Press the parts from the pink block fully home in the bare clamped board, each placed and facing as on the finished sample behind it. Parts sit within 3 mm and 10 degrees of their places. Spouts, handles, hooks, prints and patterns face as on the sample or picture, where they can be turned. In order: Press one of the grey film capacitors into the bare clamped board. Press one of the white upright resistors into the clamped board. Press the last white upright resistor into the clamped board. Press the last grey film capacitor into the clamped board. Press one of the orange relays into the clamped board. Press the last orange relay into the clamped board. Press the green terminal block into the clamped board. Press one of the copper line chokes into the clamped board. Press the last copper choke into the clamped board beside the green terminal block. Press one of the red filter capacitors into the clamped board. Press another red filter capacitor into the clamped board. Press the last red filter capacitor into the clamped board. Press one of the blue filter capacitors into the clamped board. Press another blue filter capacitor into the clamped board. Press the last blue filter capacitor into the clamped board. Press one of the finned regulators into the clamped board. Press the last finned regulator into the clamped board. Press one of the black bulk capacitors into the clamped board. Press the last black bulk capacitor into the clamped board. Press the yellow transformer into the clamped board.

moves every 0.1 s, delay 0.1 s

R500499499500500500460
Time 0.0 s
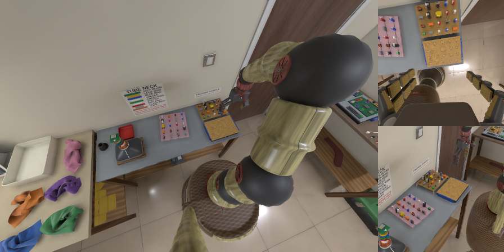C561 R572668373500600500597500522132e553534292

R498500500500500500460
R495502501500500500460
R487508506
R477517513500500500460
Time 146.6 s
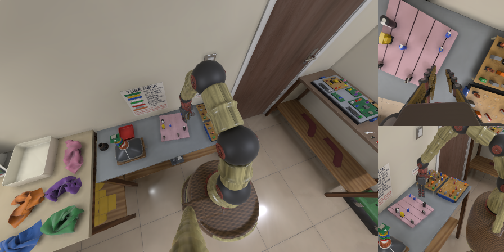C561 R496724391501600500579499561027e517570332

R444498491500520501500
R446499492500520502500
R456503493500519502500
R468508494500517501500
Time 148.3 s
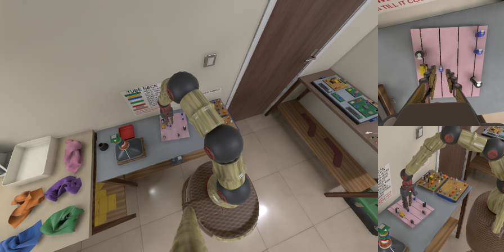C561 R463730386500600500598500518027e498578331

R501503499
R501508499
R501513499
R501514500
R501514500
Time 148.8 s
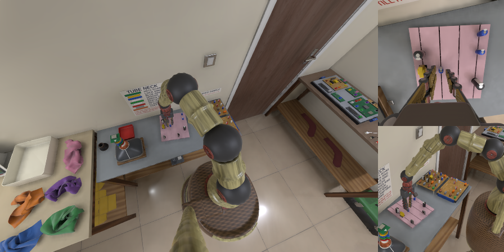C561 R463734386500600500598500518027e497581332

R501510500500500500473
R502506498
R501502499
R501500499
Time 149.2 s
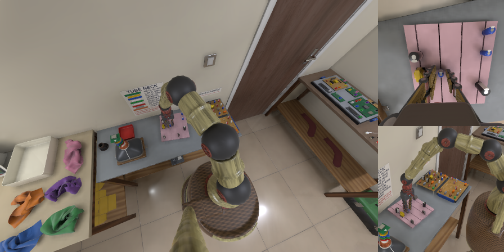C561 R463739386501600499598499518027e496585333

hold
hold
hold
hold
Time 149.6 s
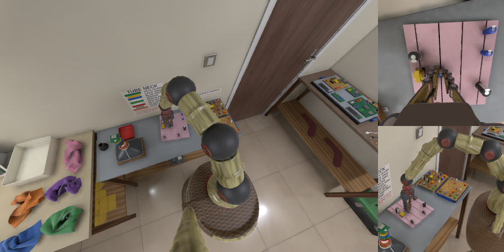C561 R463740386501600500598500518014e496585334

hold
R501493500
R501485500
R501471499
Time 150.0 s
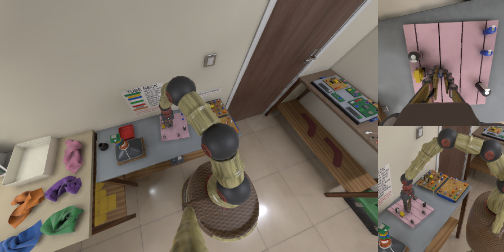C561 R463739386501600500598500518013e496585333

R504461499500502500500
R512463501500507500500
R523473502499512500500
R537486505499515500500
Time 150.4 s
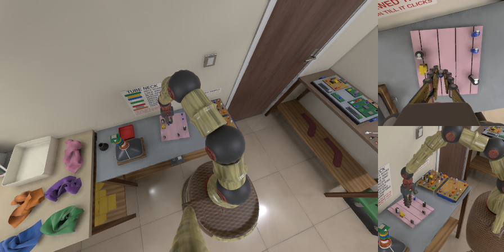C561 R465726386500600500599500513013e500575329

R548494506500516500500
R554498507500517500500
R555498507500517500500
R555499506500517499500
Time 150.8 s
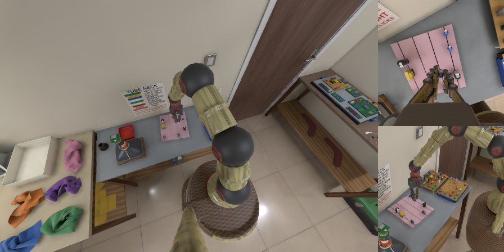C561 R483722389499600500599501489013e511570330

R554499506500517499500
R555499506500517499500
R555498507500517499500
R555498507500517499500
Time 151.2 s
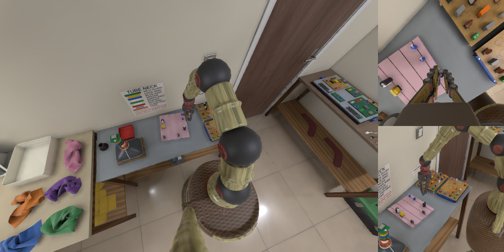C561 R506723392499600499593501465013e524568333

R555499506500517499500
R555499506500516499500
R555498507501516499500
R555498507501517499500
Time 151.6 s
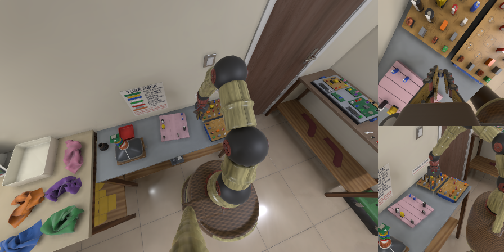C561 R529723395499600499582500442013e536567335

R555499507500517499500
R555499507500517499500
R555499507500517499500
R554498506500517499500
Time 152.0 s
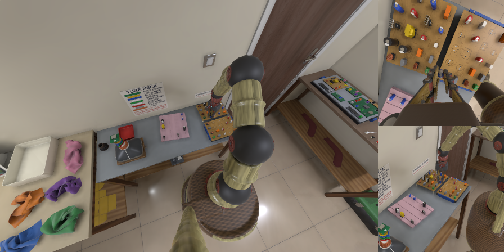C561 R552723398499600500564500423013e549568336

R553498507500517499500
R547500506500517499500
R539504505500516499500
R523515502500511499500
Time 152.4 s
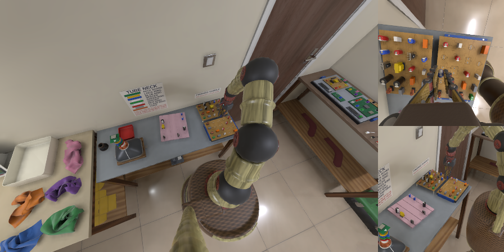C561 R575723401499600499543500410013e561571337

R510523501501506499500
R502522499501503499500
R499513499
R499505499
